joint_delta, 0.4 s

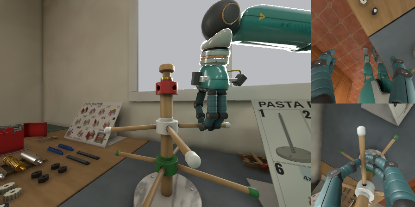R joints 78 91 -51 133 -86 93 88, 361 -302 201, 23 -11 -97, -87 42 -25, 8, tips 0 -13 145, 12 12 147, -12 12 146. L joints 94 65 -68 109 -77 94 -24, 419 178 189, -1 0 -100, 0 -100 0, 126, tips 0 75 145, 12 -74 147, -12 -74 147. Torso joints 485. Base. Head -31 0. Camera 186 -46 254, 86 -51 0, -51 -86 0

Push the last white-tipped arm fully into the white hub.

R506483498496496509511492t500507497i500494498m500494498 B500500500
